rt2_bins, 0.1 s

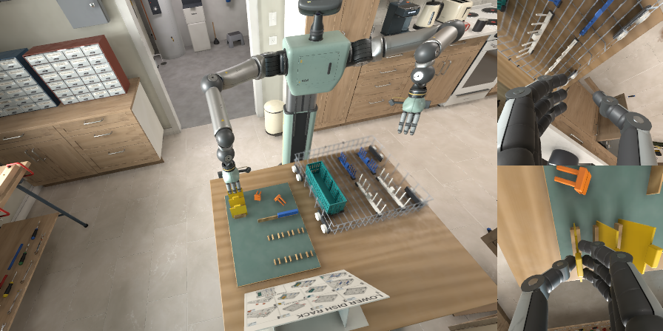R 568 -480 117, 8 2 -100, 99 12 8, 5, tips 0 -14 146, 23 6 147, 0 9 147, -23 7 147. L 471 342 301, 28 1 -96, -73 64 -21, 35, tips 0 27 145, 23 -26 146, 0 -26 146, -23 -26 147. Base. Camera 1220 -365 1014, -66 -3 -75, 6 99 -10

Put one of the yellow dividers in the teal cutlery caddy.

0 128 128 136 128 128 128 255 128 131 126 128 127 127 128 127 127 128 127 127 128 128 128 128 128 128 183 128 128 128 128 128 128 128 128 128 128 128 128 128 128 128
